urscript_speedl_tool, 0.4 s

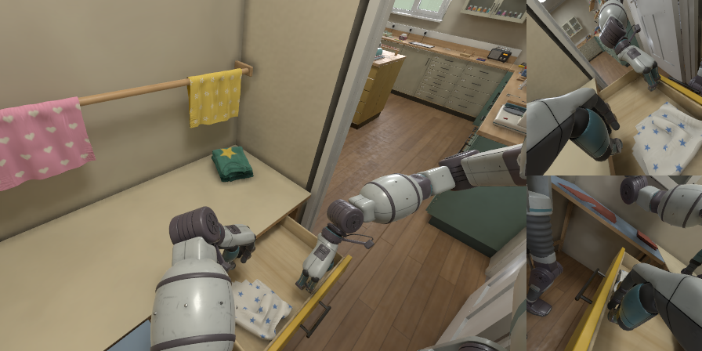R 241 766 441, -3 100 -2, -69 -4 -72, 0, tips 21 49 153, 30 67 154, 6 67 154. L 2 672 448, 1 100 3, -69 2 -72, 17, tips 21 -40 153, 30 -77 154, 6 -78 155. Base. Camera 1526, 7 61 79, 99 -12 0

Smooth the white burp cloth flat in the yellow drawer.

speedl(in_tool([-0.077, 0.012, -0.041, -0.26, -0.13, 0.03]), a=5) # right
rq_move(218) # right
set_thumb([0.000, -0.011, -0.002]) # right
set_index([0.000, 0.010, -0.001]) # right
set_middle([0.000, 0.011, -0.003]) # right
speedl(in_tool([0.005, -0.018, 0.029, 0.24, -0.10, -0.02]), a=5) # left
rq_move(216) # left
set_thumb([-0.001, 0.021, 0.005]) # left
set_index([0.000, -0.009, 0.004]) # left
set_middle([0.000, -0.006, 0.001]) # left
set_base([0.000, 0.000, 0.000])
